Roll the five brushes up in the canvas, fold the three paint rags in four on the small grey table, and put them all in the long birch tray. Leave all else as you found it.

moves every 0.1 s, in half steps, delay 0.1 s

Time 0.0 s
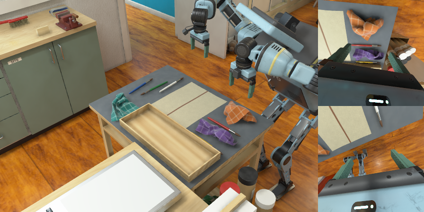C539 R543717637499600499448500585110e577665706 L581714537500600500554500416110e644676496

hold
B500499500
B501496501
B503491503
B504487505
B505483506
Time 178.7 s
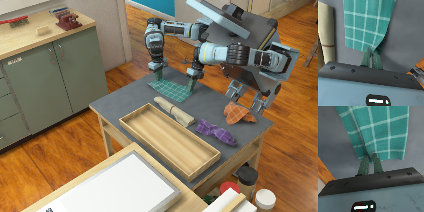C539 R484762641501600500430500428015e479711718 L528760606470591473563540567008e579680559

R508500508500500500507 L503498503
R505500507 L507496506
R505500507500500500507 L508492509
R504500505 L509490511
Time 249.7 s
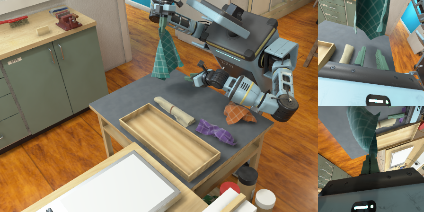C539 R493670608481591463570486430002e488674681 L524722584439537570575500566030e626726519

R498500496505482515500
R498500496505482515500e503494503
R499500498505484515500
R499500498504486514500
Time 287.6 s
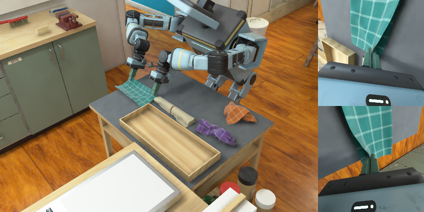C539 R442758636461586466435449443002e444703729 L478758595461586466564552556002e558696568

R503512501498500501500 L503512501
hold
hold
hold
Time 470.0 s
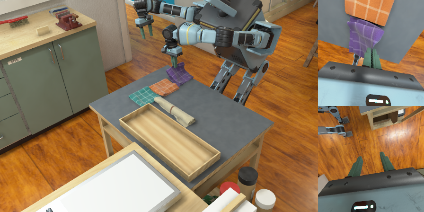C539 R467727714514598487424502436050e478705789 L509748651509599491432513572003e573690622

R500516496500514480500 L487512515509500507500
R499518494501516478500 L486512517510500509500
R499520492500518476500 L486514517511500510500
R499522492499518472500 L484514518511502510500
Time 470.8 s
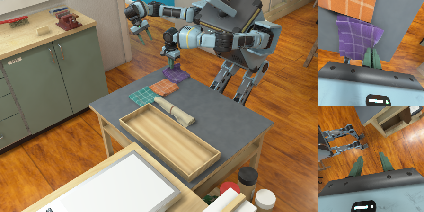C539 R467735711543588480416531456048e477710787 L503753657496600504432495573003e573694620

R500524489501522467497 L486510517510502509500
R498524490499522468500 L486508517510502509500
R498522490500522470500 L486508517510500509500
R498520490501522471500 L484508518508500509500
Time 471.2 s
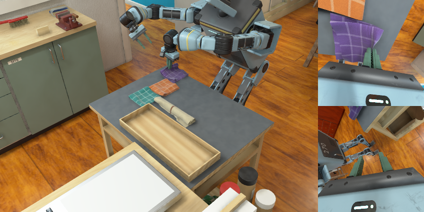C539 R467740709559576473420551469045e476714787 L499755661490599511433485573003e572697619

R500520489501520471500 L484508518508502508500
R502522488501520471500 L486508517509502507500
R503524488501520471500 L484506518509500507500
R505522487501520471500 L484504518508500508500
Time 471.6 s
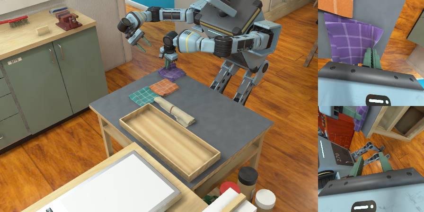C539 R467744706569562463429568482045e477719787 L496757665485597517435477572003e572701619

R506522484500522470500e503514507 L483504521508500508500
R505524482500522470500 L483506521508500508500
R505526482500522470497 L483504521507500506500
R506526480499522468500 L481504521507502506500
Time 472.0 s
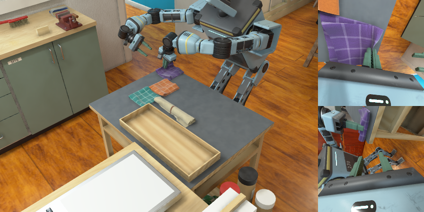C539 R468750702575544451447584494044e477724788 L492758669479595523436468571003e570704620

R506524480499522468500e508534509 L482504523508502508500
R506524480500522470500e508536509 L482504523508500508500
R506524480502522471500e511538510 L481502521507500506500
R507520482501520473500e511536510 L483502521507500506500
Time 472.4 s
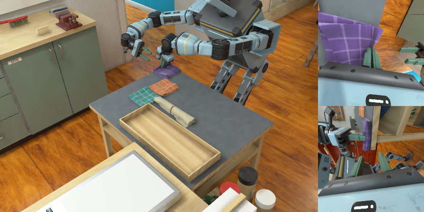C539 R470755698575528440465594500042e479729790 L488759673475593528439462569003e569706622

R507520482500518474500e514534511 L485504520507502506500
R504520485499516477500e512532508 L486504517506502504500
R503518486500514480500e511530506 L487502515504500505500
R502514488501512482500e509522507 L489502514503500503500
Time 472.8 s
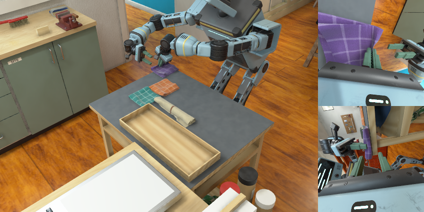C539 R471759695570514430485599504042e481737792 L484759677472590532441457568003e567708624

R503510492501510487500e507514506 L491502510503500503500
R502506495499506494500
R501502497499502498500
R500500500 L500500500
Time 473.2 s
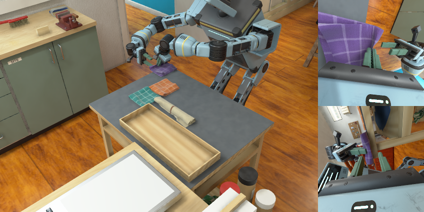C539 R471762693566507425495600505042e483740793 L482759680470589534442454567003e567709625

hold
L500500500500500500490
L501500497
L504500494
L508500492
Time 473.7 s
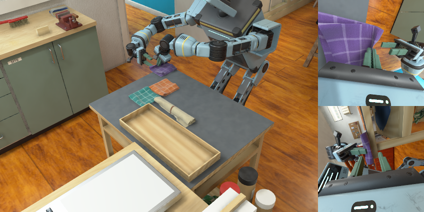C539 R471762693566507425495600505042e483740793 L483759680470589534441454567002e567709625

L508500492
L506502493
L504500494500500500510
L503500497500500500508
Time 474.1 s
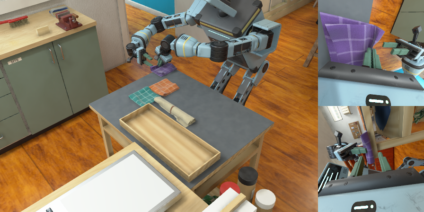C539 R471762693566507425495600505042e483740793 L484760678470589534441454567003e568709623

L500498500500500500510
hold
L499494503
L500486500
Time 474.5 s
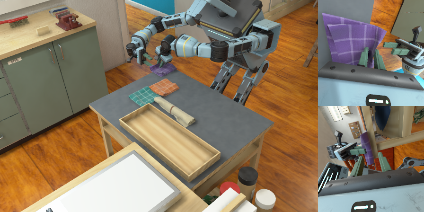C539 R471762693566507425495600505042e483740793 L484759678470589534441454567020e568709623

L503478497
L506474493
L508476494
L514488492497500497500
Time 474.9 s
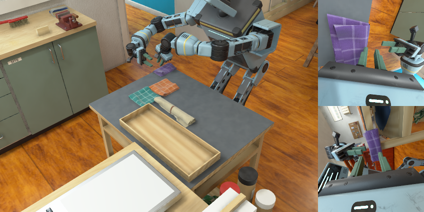C539 R471762693566507425495600505042e483740793 L485755677470589534441454567020e569707622

L519498488493500494500
L522502486492500492500
L525502487490500491500
L523502488491500493500
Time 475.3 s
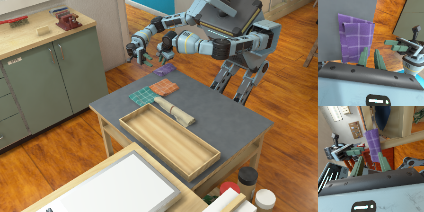C539 R471762693566507425495600505042e483740793 L489754675473591531440459569020e570704620

L520502491493500494500
L513506494496500495500
L506512499
L504518500
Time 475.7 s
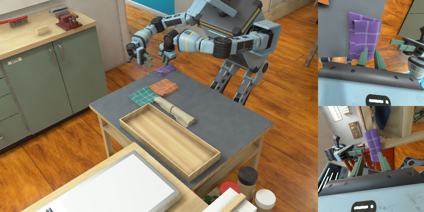C539 R471762693566507425495600505042e483740793 L493754673477594526438465571020e571702620

L504520500
L504516500
L503512501e503500497
L500508500e502498499
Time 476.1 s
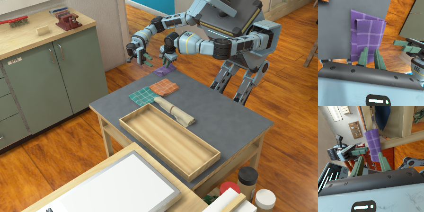C539 R471762693566507425495600505042e483740793 L494758673477594526438466571020e571704619

Le502498499
hold
hold
L500502500
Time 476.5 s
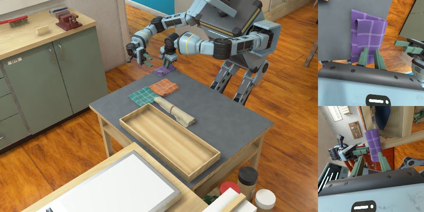C539 R471762693566507425495600505042e483741793 L494759673477594526438466571020e571703619

L500506500
L500510500
L500508500
hold
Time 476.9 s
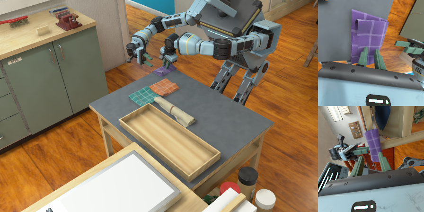C539 R471762693566507425495600505042e483741793 L494760673477594526438466571020e571704619

L500504500
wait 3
L501504497
L501504493
L502504490
L504504489
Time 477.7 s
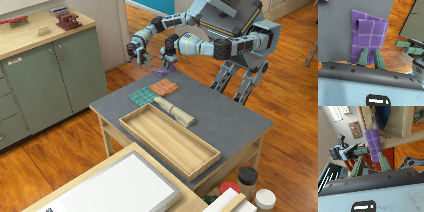C539 R471762693566507425495600505042e483741793 L494761673477594526438466571019e572704619

L504504489
L504504489
L504504489
L502504490
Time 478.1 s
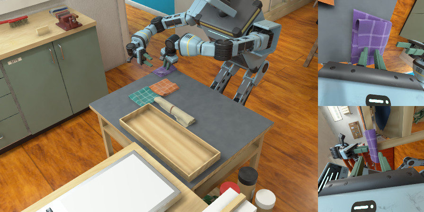C539 R471762693566507425495600505042e483741793 L495760671477594526438466571019e573704617

L501504493
hold
L501504497
hold
hold
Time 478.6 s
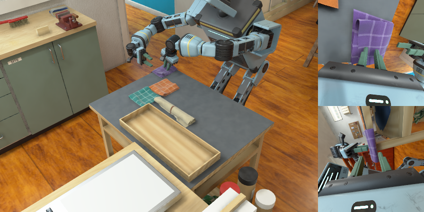C539 R471762693566507425495600505042e483741793 L495761669477594526438466571019e573704616

hold
R501502497 L501496497500500500503
R503504492499500498503 L501488497
R506506489497500497500e504518494 L501478497
R506506489497500497500e506522493 L501470497
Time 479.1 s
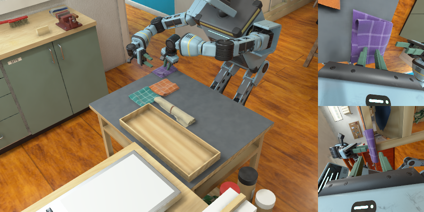C539 R472762692566506425496600505045e483741792 L495759669477594526438466571022e574704616

R508506488497500497500e506520493 L503468497
R508506488497500497505e503518492 L505470496500502500504
R507506486497500497500e502516490 L512472488498506501500
R509506485497500497500e505518491 L519472479496510502503
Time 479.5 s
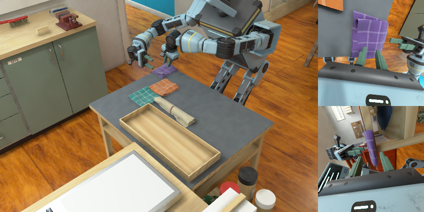C539 R474764689566502425498600502050e484746790 L497751668478594526440466572026e575700615

R509504485e505518491 L527472471496516502500
R511504486497500499500e506520493 L534474468496520502503
R511500484497500499500e506516493 L540474461495522504500
R514502483499500498503e506516493 L543474457495524504500
